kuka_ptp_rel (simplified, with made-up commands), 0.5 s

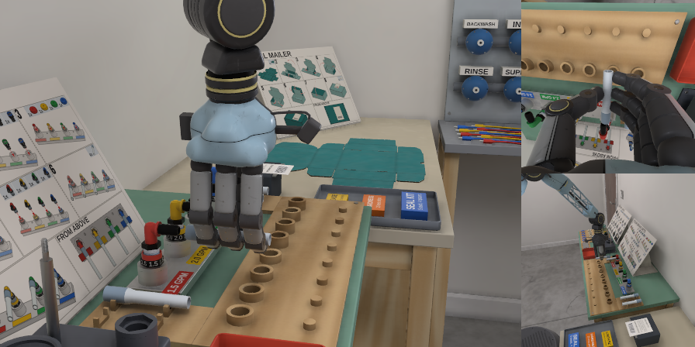R joints 5 47 8 94 -19 44 -53, 765 -29 93, -4 -13 -99, 36 92 -14, 9, tips 0 -18 175, 30 14 178, 0 14 177, -30 14 178. Torso joints 602. Camera 844 692 375, -14 -95 -28, -99 15 0

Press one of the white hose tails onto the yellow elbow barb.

PTP_REL {A1 6.27, A2 -1.87, A3 -0.54, A4 4.13, A5 -0.79, A6 -3.06, A7 -5.31}
GRIP(0.0)
